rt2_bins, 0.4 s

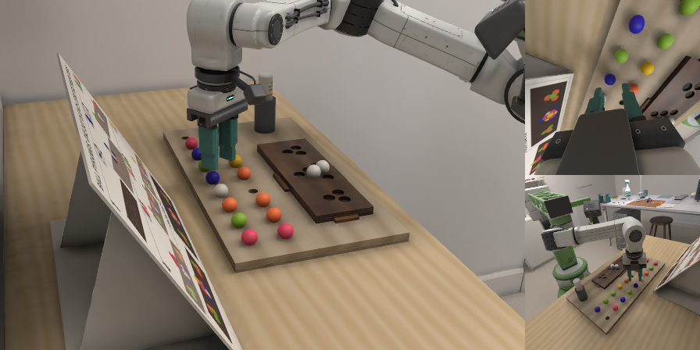R 917 103 66, 0 0 -100, -67 -74 0, 35. Camera 954 1120 532, -10 -89 -44, -99 10 1

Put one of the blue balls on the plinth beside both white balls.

0 130 128 125 129 129 128 161
